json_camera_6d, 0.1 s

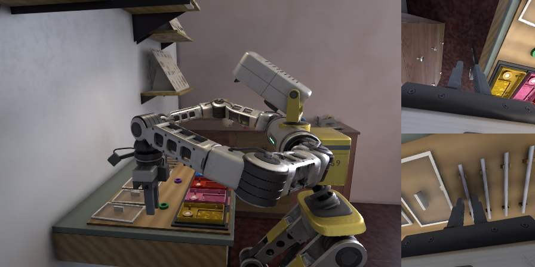R -180 141 1289, 2 97 24, 15 -24 96, 17. L -123 187 663, 2 97 24, 15 -24 96, 22. Base. Camera 479, -2 -97 -24
{"right": {"position": [-0.180, 0.141, 1.289], "rotation": [-0.989, -0.018, 0.147, 0.147, -0.241, 0.959], "gripper": 0.017}, "left": {"position": [-0.123, 0.187, 0.663], "rotation": [-0.989, -0.019, 0.147, 0.148, -0.239, 0.960], "gripper": 0.022}, "base": [0.000, 0.000, 0.000]}

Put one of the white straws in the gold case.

{"right": {"position": [-0.180, 0.152, 1.292], "rotation": [-0.989, -0.019, 0.148, 0.148, -0.241, 0.959], "gripper": 0.017}, "left": {"position": [-0.123, 0.187, 0.663], "rotation": [-0.989, -0.019, 0.147, 0.148, -0.239, 0.960], "gripper": 0.022}, "base": [0.000, 0.000, 0.000]}
